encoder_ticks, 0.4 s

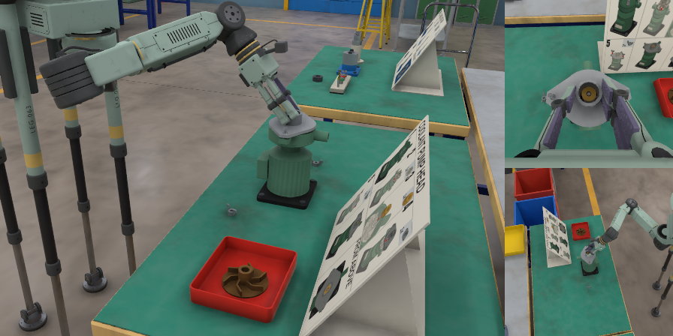R joints 46 100 -70 122 -107 81 62, 744 159 214, 63 19 -75, 29 -96 0, 43. Torso joints 581. Base. Camera 1318 -735 585, -54 71 -44, 79 62 3
2568,3191,1255,3435,835,2974,2754,43,581,0,0,2048

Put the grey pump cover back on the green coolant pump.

2568,3191,1255,3435,835,2974,2754,64,581,0,0,2048
